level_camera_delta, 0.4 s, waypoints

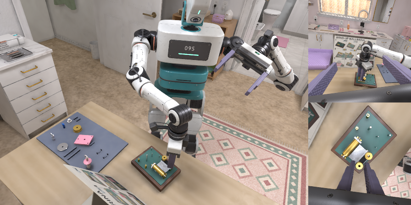R 108 687 479, 0 100 1, 19 0 98, 26. L 307 370 616, -68 30 -67, -73 -29 61, 128. Base. Camera 1562, 3 62 78, 100 -6 0

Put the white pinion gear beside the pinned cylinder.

R439471533503501512500 L500500500 B500500500
